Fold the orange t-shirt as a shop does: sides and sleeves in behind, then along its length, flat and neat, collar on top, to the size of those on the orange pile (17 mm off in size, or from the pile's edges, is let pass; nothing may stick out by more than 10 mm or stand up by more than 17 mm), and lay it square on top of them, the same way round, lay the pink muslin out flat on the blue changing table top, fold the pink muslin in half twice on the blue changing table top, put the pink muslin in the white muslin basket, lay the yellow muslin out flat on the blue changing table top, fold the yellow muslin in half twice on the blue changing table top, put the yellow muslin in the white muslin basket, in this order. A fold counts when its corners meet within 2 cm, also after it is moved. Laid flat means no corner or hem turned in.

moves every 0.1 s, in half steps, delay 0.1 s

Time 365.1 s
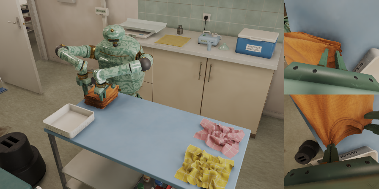C531 R396724623500600500578500437002e348664678 L427729614496597522453518414022e499665619

L498500496
hold
hold
hold
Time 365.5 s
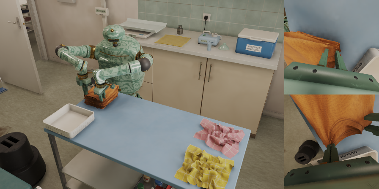C531 R396724623500600500578500437002e348664678 L427729613496597522453518413022e498665619

R500500500 L500500500
R500500498 L500500498
R498500496 L498500496
R498500496 L498500496
R498502496 L498498496
R500504496 L498498496
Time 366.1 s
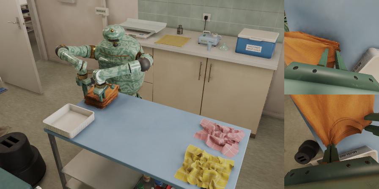C531 R395724623500600500578500437002e348664678 L426729612496597522453518413022e498665619

R500504496
R500504498 L498500498
hold
hold
